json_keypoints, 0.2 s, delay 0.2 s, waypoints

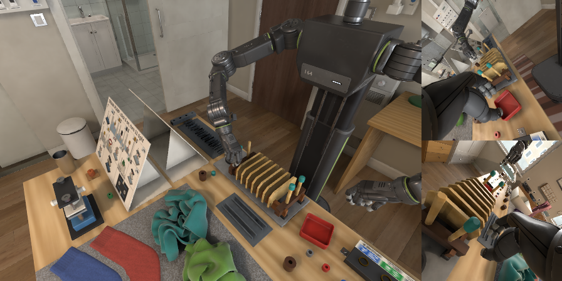R 494 -65 123, 11 1 -99, 4 100 1, 28, tips 13 19 105, 20 60 105, 5 60 105, -8 34 55, -18 33 50. L 369 341 187, 1 1 -100, -22 98 1, 29, tips 13 -19 104, 20 -60 105, 5 -60 105, -8 -34 55, -18 -33 50. Base. Camera 917 368 734, -46 -61 -65, -79 61 -2
{"right": {"points": [480.6, -65.8, 242.6, 492.9, -89.0, 123.1, 495.1, -41.0, 123.7], "thumb": [12.7, 19.1, 104.8], "index": [19.9, 59.6, 105.4], "middle": [5.4, 59.8, 105.4], "ring": [-8.0, 33.7, 55.5], "little": [-17.8, 32.6, 49.7]}, "left": {"points": [368.0, 339.8, 306.6, 363.7, 364.4, 186.7, 374.3, 317.1, 186.5], "thumb": [12.6, -18.8, 104.4], "index": [20.1, -60.1, 105.1], "middle": [5.1, -59.8, 105.0], "ring": [-8.1, -33.8, 55.2], "little": [-18.3, -33.0, 49.6]}, "base": [0.0, 0.0, 0.000]}

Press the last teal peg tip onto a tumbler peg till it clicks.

{"right": {"points": [502.5, -122.7, 218.9, 520.5, -146.4, 100.2, 519.3, -98.3, 100.2], "thumb": [12.1, 18.5, 104.8], "index": [19.8, 60.3, 104.6], "middle": [5.4, 60.2, 105.7], "ring": [-8.0, 33.3, 55.4], "little": [-17.7, 32.6, 49.5]}, "left": {"points": [368.2, 339.8, 306.4, 363.9, 364.5, 186.5, 374.5, 316.9, 186.2], "thumb": [12.7, -18.9, 104.4], "index": [20.1, -60.1, 105.0], "middle": [5.2, -59.7, 105.0], "ring": [-8.2, -33.8, 54.5], "little": [-18.2, -33.2, 49.4]}, "base": [0.0, 0.1, 0.000]}
